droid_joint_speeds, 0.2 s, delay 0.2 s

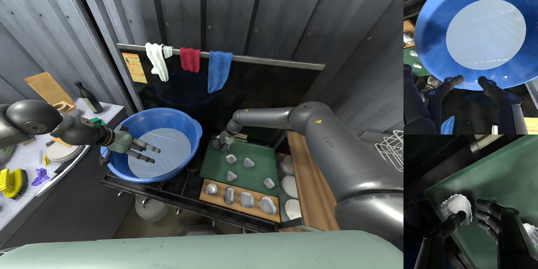R joints 82 19 -127 62 -37 11 -91, 651 -154 736, 14 18 -97, -59 -78 -23, 17, tips 0 -18 144, 23 18 146, 0 16 146, -23 18 147. L joints 107 77 -107 135 -59 -10 21, 475 253 1005, 41 -28 -87, 57 82 1, 27, tips 0 23 145, 23 -102 129, 0 -21 146, -23 -103 129. Torso joints 755. Base. Head -2 50. Camera 132 -1 1477, 64 -2 -77, -3 -100 0

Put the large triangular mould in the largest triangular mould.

[-0.05, 0.14, 0.05, 0.09, 0.19, -0.04, -0.06, 0.88, 0.000, -0.011, 0.001, 0.000, 0.000, 0.000, 0.000, 0.006, 0.001, 0.000, 0.000, 0.000, 0.00, 0.00, 0.00, 0.00, 0.00, 0.00, 0.00, 0.79, 0.000, 0.000, 0.000, 0.000, 0.000, 0.000, 0.000, 0.000, 0.000, 0.000, 0.000, 0.000, 0.000, 0.000, 0.000, 0.00, 0.00, 0.00]
